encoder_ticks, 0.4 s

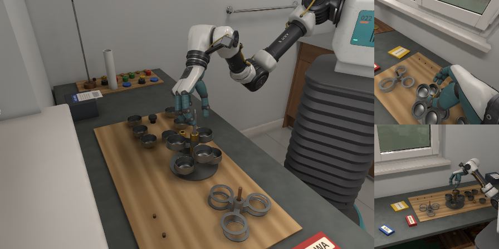R joints 41 24 94 33 -90 26, 610 -322 967, 7 37 -93, 97 -22 -1, 41, tips 15 19 125, 24 74 125, 7 74 125, -10 41 63, -21 38 57. Torso joints 304. Base. Camera 1136 -1 1320, -71 -48 -52, -56 83 0
2519,2323,3120,2427,1022,2340,41,15,19,125,24,74,125,7,74,125,-10,41,63,-21,38,57,304,0,0,2048

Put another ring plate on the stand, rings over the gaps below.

2612,2160,3075,2280,975,2328,40,15,20,125,24,74,125,7,75,125,-10,41,65,-21,39,59,304,0,0,2048
